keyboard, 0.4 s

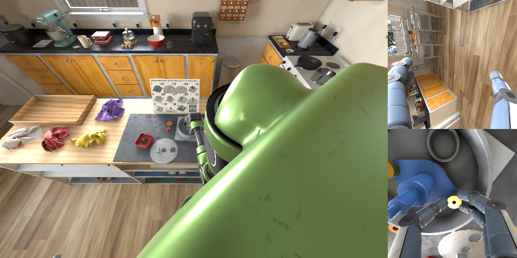R -31 849 564, 0 100 0, 49 0 -87, 15, tips 0 -16 144, 12 16 146, -12 17 147. L -545 656 -178, -82 57 9, 57 82 -6, 126, tips 0 75 145, 12 -74 147, -12 -74 147. Base. Head -54 56. Camera 922, 0 83 56, 100 0 0

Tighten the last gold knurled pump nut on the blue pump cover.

R> a1 s2 q28 z5 thumb 0 -9 3 index 0 10 2 middle 0 11 3
